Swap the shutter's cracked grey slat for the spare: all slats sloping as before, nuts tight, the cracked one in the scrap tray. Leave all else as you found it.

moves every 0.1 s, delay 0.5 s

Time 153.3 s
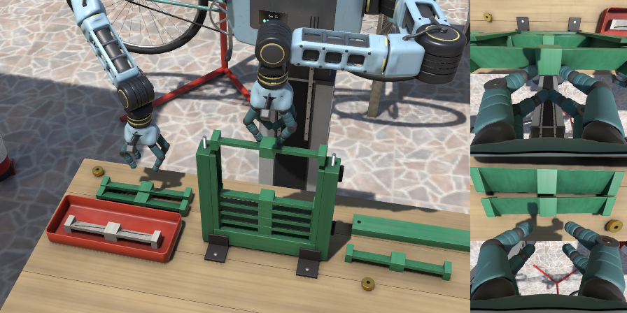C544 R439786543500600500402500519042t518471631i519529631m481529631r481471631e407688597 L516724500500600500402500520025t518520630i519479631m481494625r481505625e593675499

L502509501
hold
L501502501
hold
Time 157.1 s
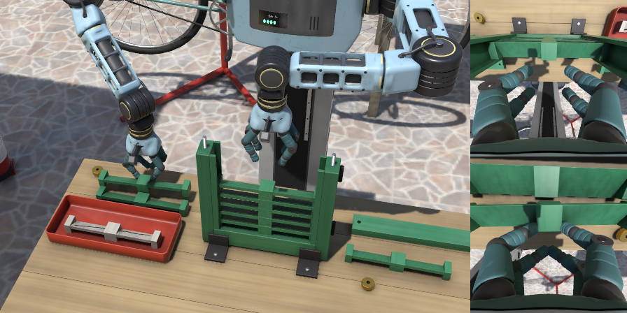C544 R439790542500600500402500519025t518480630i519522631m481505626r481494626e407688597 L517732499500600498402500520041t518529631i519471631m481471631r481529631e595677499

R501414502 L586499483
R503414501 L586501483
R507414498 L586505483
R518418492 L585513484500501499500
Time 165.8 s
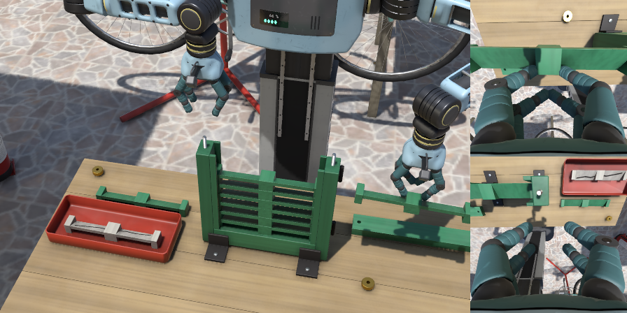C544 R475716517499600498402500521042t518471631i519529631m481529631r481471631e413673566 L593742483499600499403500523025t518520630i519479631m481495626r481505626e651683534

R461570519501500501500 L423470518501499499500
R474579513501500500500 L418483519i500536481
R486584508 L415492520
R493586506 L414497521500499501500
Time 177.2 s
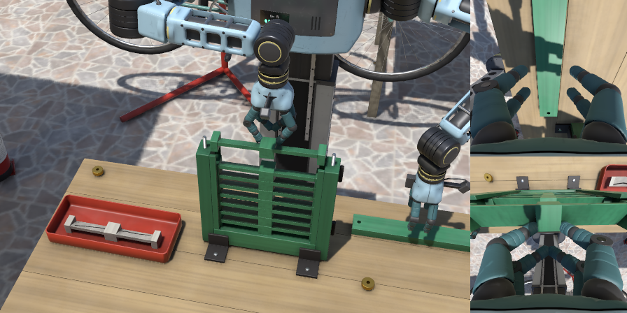C544 R516724500499600497402500521025t518480630i519521631m481505626r481495626e446669532 L606789498500600500479500402056t518536631i519464631m481464631r481536631e653690539

R499500502500500500500
hold
hold
R499506501 L502511500500499501500
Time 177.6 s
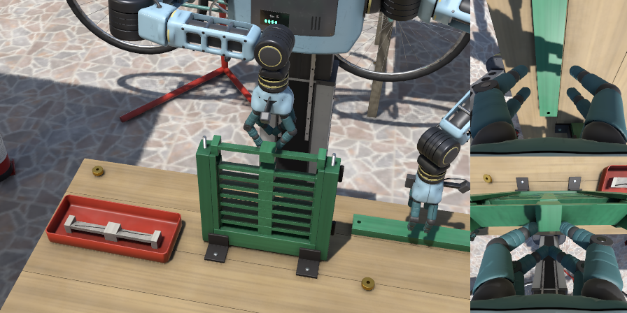C544 R516728500499600497402500521025t518480630i519521631m481505626r481495626e446671531 L606789498500600500479500402056t518536631i519464631m481464631r481536631e653690539

R500513501 L503523500e493506488
R500516501 L503534500e490509483
R500515501 L501536500e488511481
R499510501 L500531500
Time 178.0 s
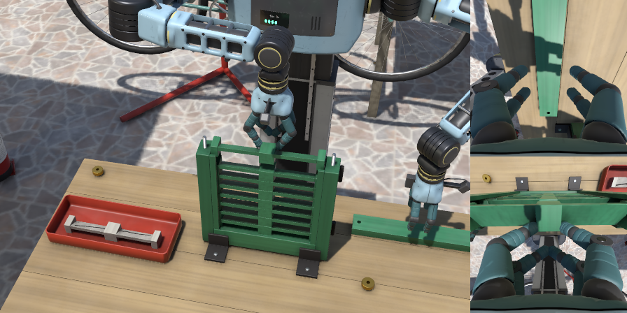C544 R516728500499600497402500521025t518480630i519521631m481505626r481495626e446671531 L606789498500600500479500402056t518536631i519464631m481464631r481536631e653690539

L500523501
L500514502
hold
hold
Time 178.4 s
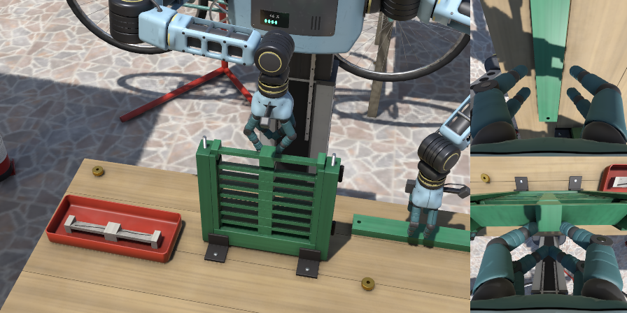C544 R516732500499600497402500521025t518480630i519521631m481505626r481495626e446673531 L607797498499600500480500402056t518536631i519464631m481464631r481536631e650692535

hold
hold
Rt500518494i499472488m500486492r500514492 Lt500494500i500506500m500506500r500494500
R499498501t500506498i500490497m500495497r500505497 L500499501t500498500i500503500m500503500r500497500
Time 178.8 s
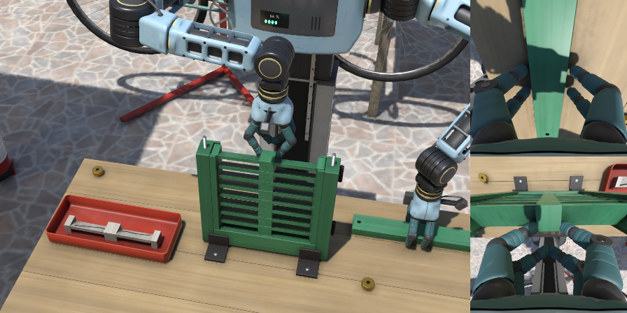C544 R516734500499600497402500521025t518480630i519521631m481505626r481495626e446673531 L607804498499600500480500402056t518536631i519464631m481464631r481536631e648694533

Rt500499500i500501500m500501500r500499500 Lt500491498i500514498m500514498r500486498
Rt500497500i500503500m500503500r500497500 Lt500495500i500505500m500505500r500495500
Rt500495500i500505500m500505500r500495500 Lt500499500i500501500m500501500r500499500
Rt500491500i500509500m500516503r500484503 Lt500491498i500513497m500513497r500487497
R499498502t500494500i500506500m500517504r500483504 Lt500483495i500527492m500526492r500474492
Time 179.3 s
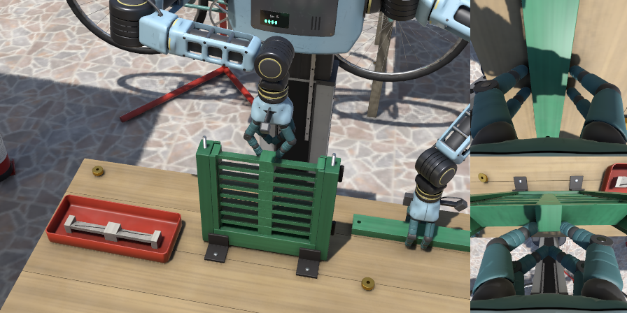C544 R516734500499600497402500521026t518479630i519521631m481505626r481495626e446673531 L607804498499600500480500402051t518533632i519466631m481466631r481534631e648694533

R499495502t500498500i500502500m500515504r500485503 Lt500478493i500534487m500534488r500467488
R496481503m500510502r500491502 L499498501
R491465506r500494501 L499494501
R475454514500498500500 L499482501
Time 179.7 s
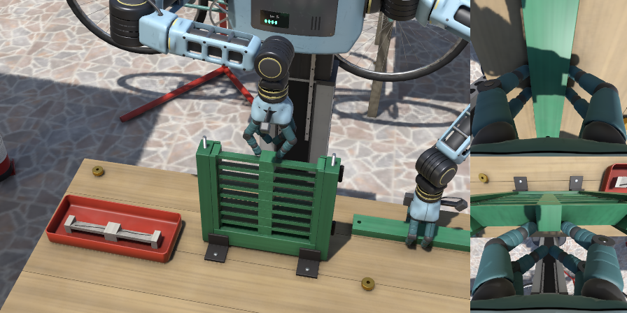C544 R516733500499600497402500521034t518475631i519526631m481509626r481490627e446673531 L607804498499600500480500402046t518531631i519469631m481469631r481531631e648694533

R457453523500496500500 L499466501
R439465533501494500500 L499447501
R427479539501492501500e440497551 L499431501
R421491543501491501500e438504562 L499422501
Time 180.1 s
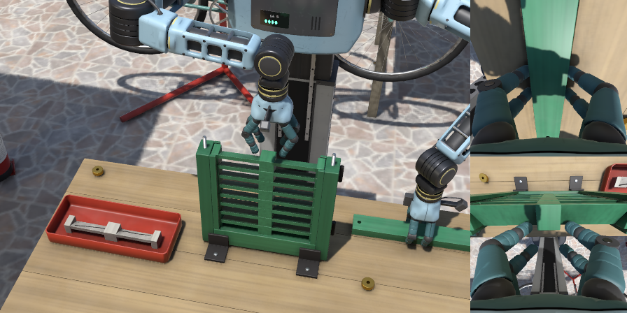C544 R516730500499600497402500521042t518471631i519530631m481526630r481474631e445671532 L607804498499600500480500402043t518529630i519470631m481470631r481529630e648694533

R419496544501491501500e442509571 L499418501
R419499544502491501500e447514579 L500417501
R419500544502491501500 L500417501
R419501544502490501500 L500416502
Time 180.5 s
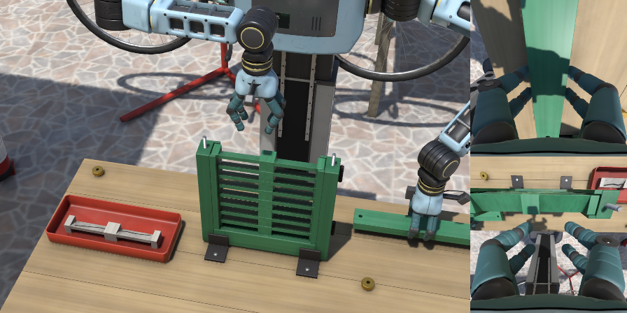C544 R503717506500600496401500517042t518471631i519529631m481528631r481471631e431667542 L607794498499600500480500402043t518529630i519470631m481470631r481529630e653689539

R419501545501490501500 L499416501
R419501545501490501500 L497417502
R419500545501491501500 L493418501
R419500545502491501500 L482421501
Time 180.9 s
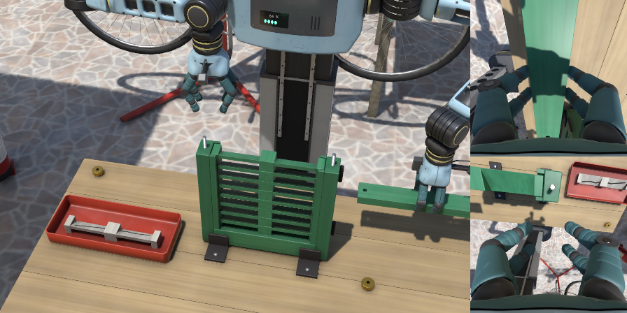C544 R478716519500600496400500507042t518471631i519529631m481528631r481471631e413671566 L607769498499600499480499402043t518529630i519470631m481470631r481529630e657684550

R419501544502491501500 L470426499
R419504544502490501500e521519568 L454437498
R420509544502490501500 L441449497
R423520543501490501500 L429465497e466481433
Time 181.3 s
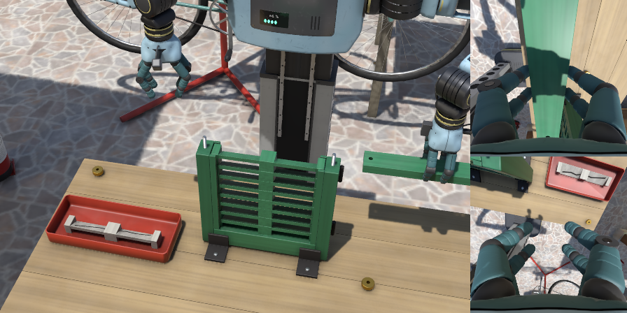C544 R453716532501600497400500497042t518471631i519529631m481528631r481471631e407678596 L606743498499600499480499402043t518529630i519470631m481470631r481529630e658682555

R429534540501491501500e524505544 L422478497
R440551534501491501500e521499535 L419488497
R453566527501491502500e517496526 L418493498
R468577519501490502500e510499514 L418497498
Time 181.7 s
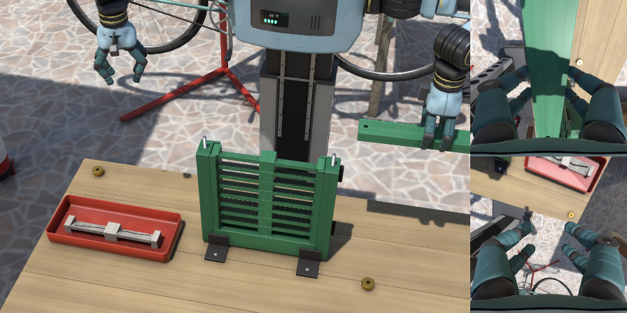C544 R428716544501600498401500487042t518471631i519529631m481528631r481471631e412684619 L597721497500600500480499402043t518529630i519470631m481470631r481529630e654679542

R482585513501490502500 L417499498
R492589508501490501500 L417500497
R497591505500490501500e492499488 L416500497
R500591503500490501500e487501480 L416500497
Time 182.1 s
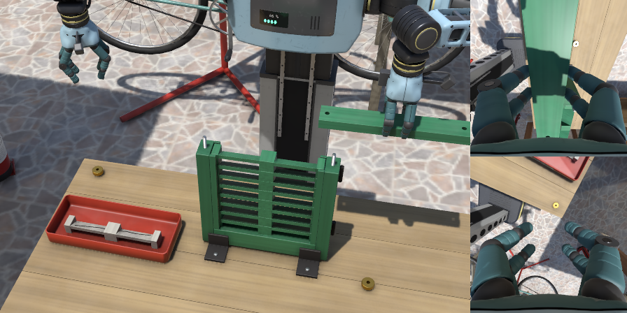C544 R407727555502600499403501477042t518471631i519529631m481528631r481471631e418686631 L573714495500600500480500402043t518529630i519470631m481470631r481529630e640673521

R501590503499490501500e484504472 L418501497
R501583504500492501500e481500465 L427506498
R501573504500494501500e479495458 L439511498
R502556503e483496461 L459515499
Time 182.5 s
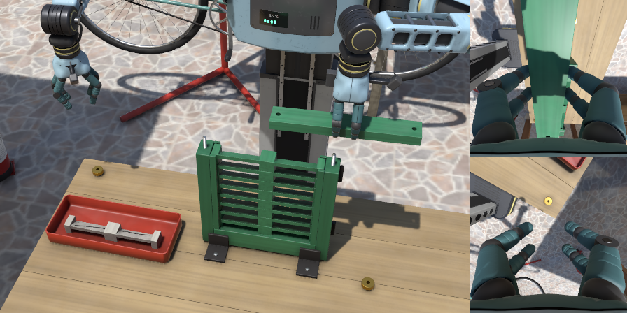C544 R401753558501600500406501467042t518471631i519529631m481528631r481471631e418685631 L548713494501600500480500402043t518529630i519470631m481470631r481529630e619669506

R503539503499498501500e488499470 L477516500
R503522502 L490512500
hold
hold
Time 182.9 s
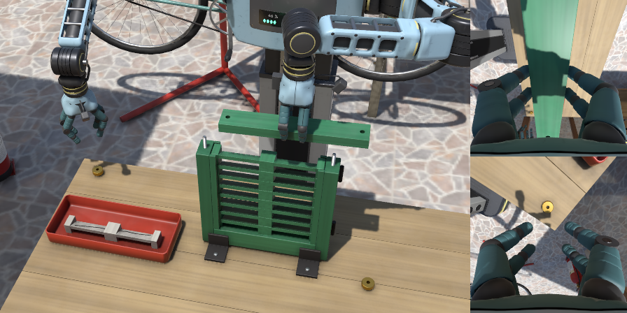C544 R400780558501600500409501458042t518471631i519529631m481528631r481471631e412685621 L523714492501600500480501402043t518529630i519470631m481470631r481529630e596667501

R501501501
hold
hold
hold
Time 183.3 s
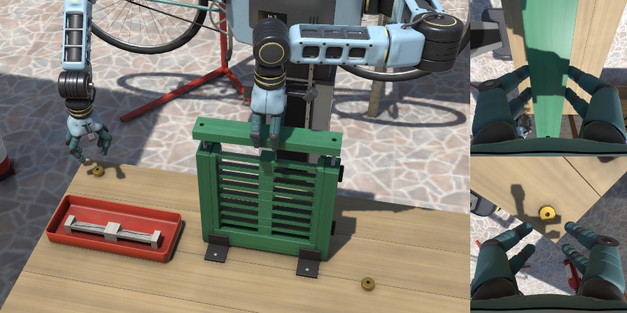C544 R400793559500600500410500456042t518471631i519529631m481528631r481471631e410685614 L514719492500600500480500402043t518529630i519470631m481470631r481529630e591669500

L502499501
L503499501
R503498500 L504499501
hold
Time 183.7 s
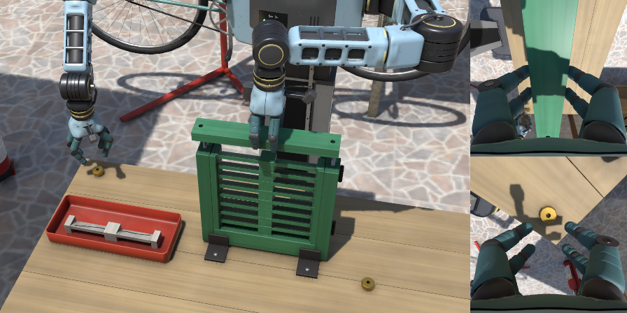C544 R400794559500600500410500456042t518471631i519529631m481528631r481471631e410685613 L514719492500600500480500402043t518529630i519470631m481470631r481529630e591669500

hold
hold
L502499501
hold
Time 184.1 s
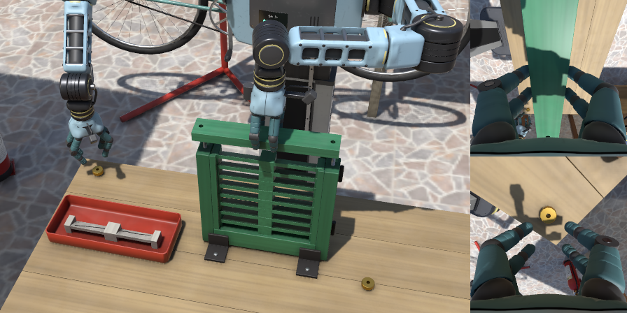C544 R400793559500600500410500456042t518471631i519529631m481528631r481471631e410685613 L514719492500600500480500402043t518529630i519470631m481470631r481529630e591669500

hold
L503499501500501500500
L504500500500502500500
L504503500
L503506500
L502509501
L501511501
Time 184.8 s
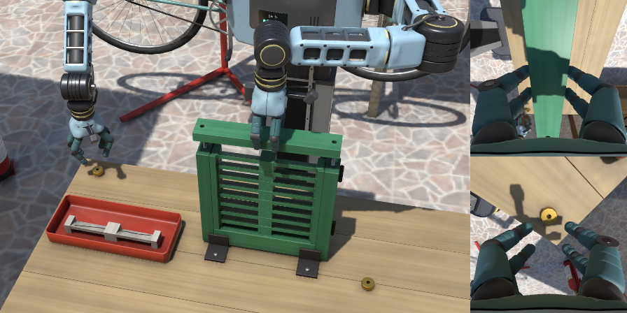C544 R401793559500600500410500456042t518471631i519529631m481528631r481471631e410685613 L515719492500600500480500402043t518529630i519470631m481470631r481529630e591669500

L501515501
L502518501
L502519501t500481495m500533487
L502515501500500501500
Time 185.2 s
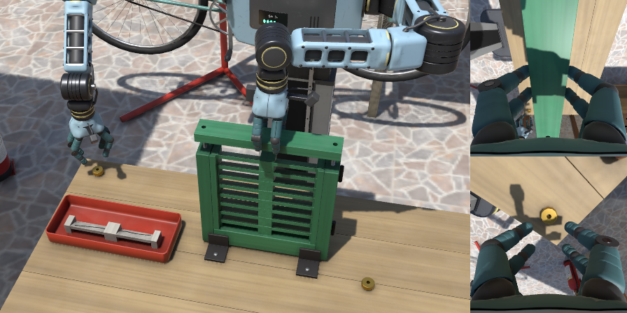C544 R401793559500600500410500456042t518471631i519529631m481528631r481471631e410685613 L515721492500600500478500402043t518529630i519470631m481470631r481529630e592670500

L502510501
hold
hold
hold
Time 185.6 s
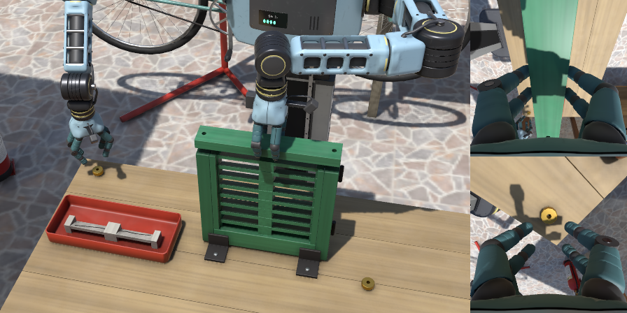C544 R401793559500600500410500456042t518471631i519529631m481528631r481471631e410685613 L515726492500600500479500402043t518529630i519470631m481470631r481529630e592672500

L501499501
hold
hold
hold
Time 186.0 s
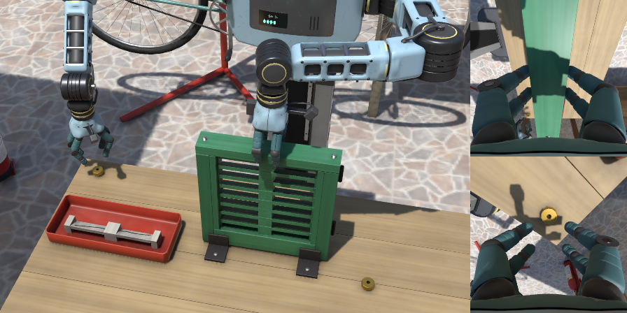C544 R401793559500600500410500456042t518471631i519529631m481528631r481471631e410685613 L516729492499600500479500402043t518529630i519470631m481470631r481529630e593674499

Lt500490498i500518495m500518495r500483496
L501498501t500501500i500501500m500501500r500501500
Lt500502500i500498500m500498500r500502500
Lt500504500i500496500m500496500r500504500
L501497501t500505500i500494500m500495500r500505500
L502494501t500505500m500495500
L506483498t500503500i500497500m500497500
L512471494500499500500
L528466484500492500500
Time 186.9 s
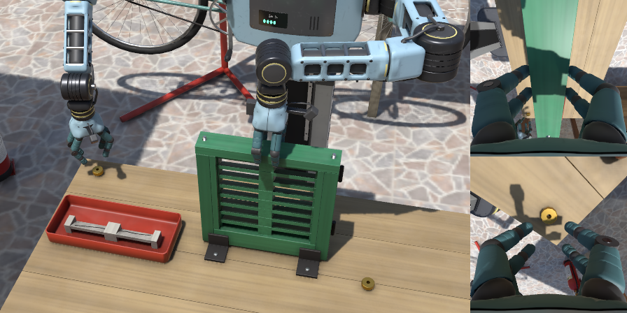C544 R401793559500600500410500456042t518471631i519529631m481528631r481471631e410685613 L515729492499600500479500402050t518533631i519467631m481467631r481533631e592674499

L545467473500484500500
L560477464500477500500
L568487459500474500500
L571495457500472499500
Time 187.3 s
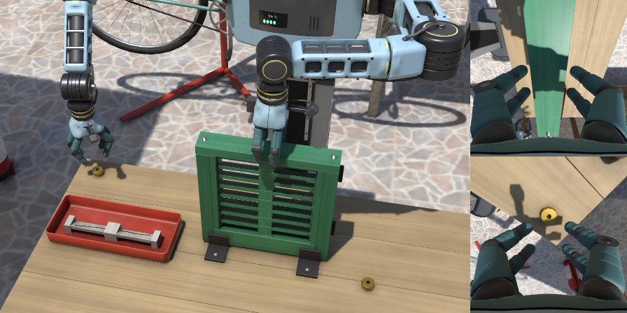C544 R401793559500600500410500456042t518471631i519529631m481528631r481471631e410685613 L516725491499600500479500402057t518537631i519464631m481464631r481536631e593672500

L572501456500472499500
L571508456500472499500
L569517458500472499500
L564532462500471499500
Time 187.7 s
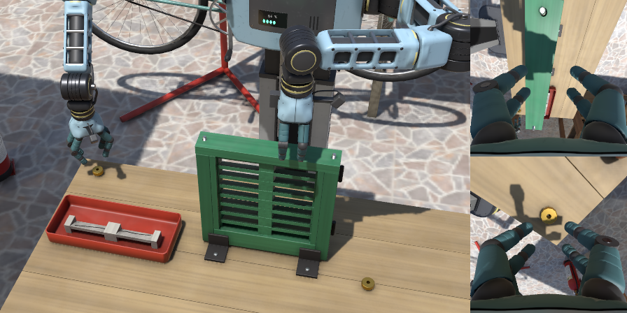C544 R401793559500600500410500456042t518471631i519529631m481528631r481471631e410685613 L532716481499600500498500400057t518537631i519464631m481464631r481536631e606669502

L556546467500471499500
L544561474500471499500e515520506
L531571482499472499500e510522504
L519578490499472499500e503524501
